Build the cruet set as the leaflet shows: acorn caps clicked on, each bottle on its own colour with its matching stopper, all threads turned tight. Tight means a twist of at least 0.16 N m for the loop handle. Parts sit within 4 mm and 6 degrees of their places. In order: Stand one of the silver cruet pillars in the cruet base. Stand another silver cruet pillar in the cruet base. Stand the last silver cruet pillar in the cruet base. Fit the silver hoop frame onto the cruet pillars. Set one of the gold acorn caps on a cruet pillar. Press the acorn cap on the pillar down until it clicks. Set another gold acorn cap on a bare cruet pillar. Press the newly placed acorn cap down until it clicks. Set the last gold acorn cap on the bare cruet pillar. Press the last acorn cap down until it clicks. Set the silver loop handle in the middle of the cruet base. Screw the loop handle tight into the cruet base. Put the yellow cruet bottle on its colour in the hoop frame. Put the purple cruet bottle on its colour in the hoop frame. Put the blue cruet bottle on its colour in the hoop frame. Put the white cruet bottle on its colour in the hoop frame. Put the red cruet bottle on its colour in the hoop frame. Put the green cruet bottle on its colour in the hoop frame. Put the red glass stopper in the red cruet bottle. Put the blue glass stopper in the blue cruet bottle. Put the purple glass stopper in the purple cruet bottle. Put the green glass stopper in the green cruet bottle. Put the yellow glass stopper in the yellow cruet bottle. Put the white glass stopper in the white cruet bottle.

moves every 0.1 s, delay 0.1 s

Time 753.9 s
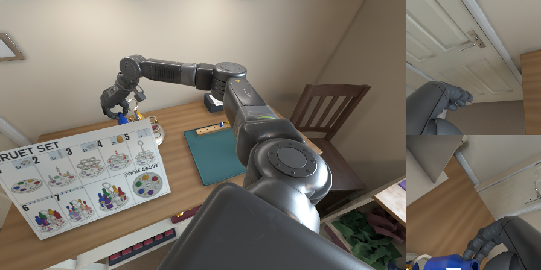C547 R418603372485596526412500452013t516533624i524561625m506562625r490543556l478542551e521557358 L356535269500600500581500442096t515512623i521394624m504394625r487393622l472396602e386541199 E446546

R503518497
R502517499
R500518499t500511497m500492496
R500521499
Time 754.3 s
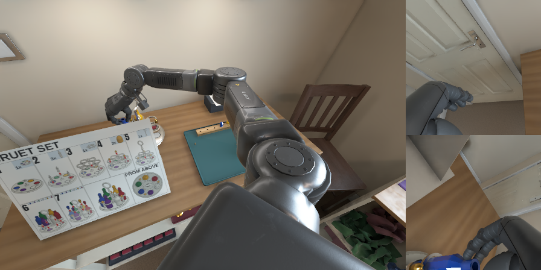C547 R419612371485596526412500452013t516533624i524561625m506562625r490543556l478542551e522561358 L356535269500600500581500442096t515512623i521394624m504394625r487393622l472396602e386541199 E446546

R500522499
R500521499
R500514498
R500508499500500500500
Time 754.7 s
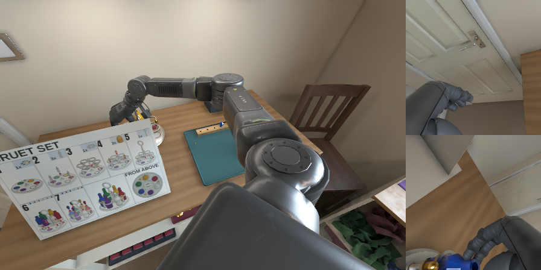C547 R419621371485596526412500452013t515533625i524561625m506561625r490543556l478542551e521565357 L356535269500600500581500442096t515512623i521394624m504394625r487393622l472396602e386541199 E446546

R501503499
hold
hold
hold
R501500499500499500500t500506499i500499500m500496499
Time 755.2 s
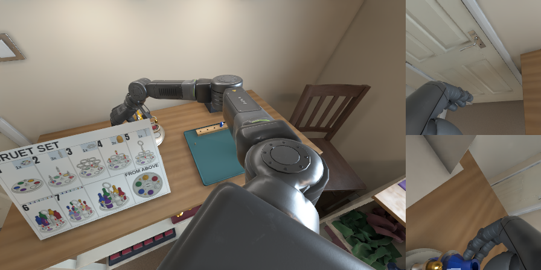C547 R419622371486596526412500452013t515533625i524560625m506561625r490543556l478542551e521565357 L356535269500600500581500442096t515512623i521394624m504394625r487393622l472396602e386541199 E446546

R501500499500498500500t501500500i500500501m500499500
R501499499500498500500t500499500i500501500m500501500
Rt500499500i500502500m500502500e499498500
R500498499500499500500t500498500i500503500m500502500
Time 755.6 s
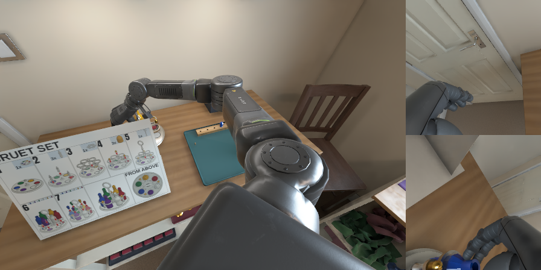C547 R419622371485596525414500450016t515531625i524561625m506563625r490543556l478542551e520565357 L356535269500600500581500442096t515512623i521394624m504394625r487393622l472396602e386541199 E446546

R500493500t500497500i500503500m500503500
R501479499t500492500i500508500m500507500r500498503l500499503
R505464499i500506500r500497504
R515455499i500505500r500498506l501498506
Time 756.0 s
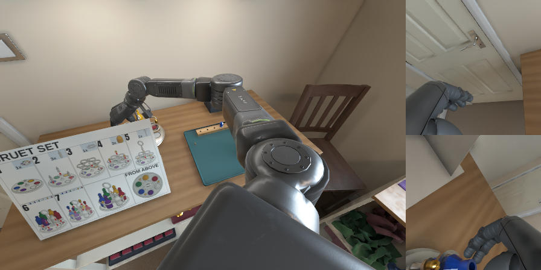C547 R419616371485596525414500449027t515526625i524567625m507568625r490542558l478541553e522562358 L356535269500600500581500442096t515512623i521394624m504394625r487393622l472396602e386541199 E446546

R527457500r500500504e525480504
R541469501499500499500r500500503l500500503
R551482501r500500502l500500502
R555494501r500500502
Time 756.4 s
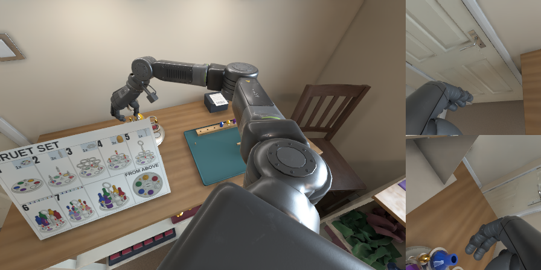C547 R432601372485596525414500449033t515523625i524570625m507571625r490540563l478540557e537556359 L356535269500600500581500442096t515512623i521394624m504394625r487393622l472396602e386541199 E446546

R555500501499499499500r500500502
R555504501r500500502l501500501
R555504501499499499500
R555504501498499499500
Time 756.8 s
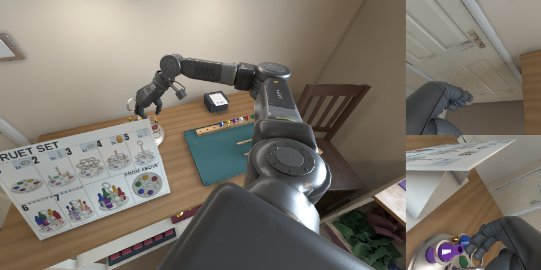C547 R455602373486596524414500448033t515523625i524570625m507571625r490540566l479539559e558555354 L356535269500600500581500442096t515512623i521394624m504394625r487393622l472396602e385541199 E446546

R555504501
R554504501499500499500
R555504501499500499500
R555504501498499499500
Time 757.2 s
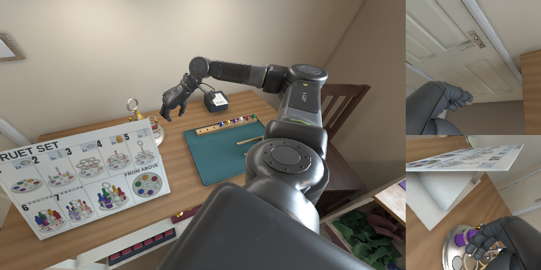C547 R479604374486597522415500448033t515523625i524570625m507571625r490540566l479539559e576551345 L356535269500600500581500442096t515512623i521394624m504394625r487393622l472396602e385541199 E446546

R555504501
R555504501499499499500e529493475
R555504501499499498500
R554503501
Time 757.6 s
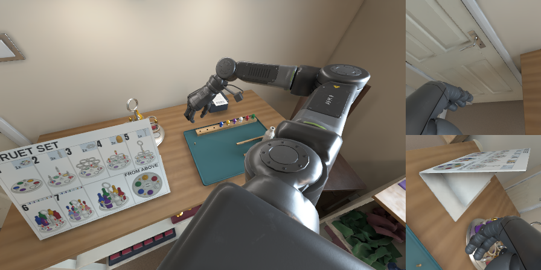C547 R502606375487597520415500447033t515523625i524571625m507571625r490540566l479539559e589548334 L356535269500600500581500442096t515512623i521394624m504394625r487393622l472396602e385541199 E446546

R555504501498500499500
R555504501498499499500
R554504501
R554504502499500498500
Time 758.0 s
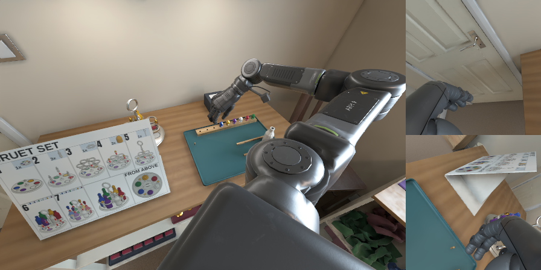C547 R526609376488598518416499446033t515523625i524571625m507571625r490540566l479539559e598545324 L356535269500600500581500442096t515512623i521394624m504394625r487393622l472396602e385541199 E446546

R554504502499500498500
R555504501499499499500
R555504501499499499500
R554504502
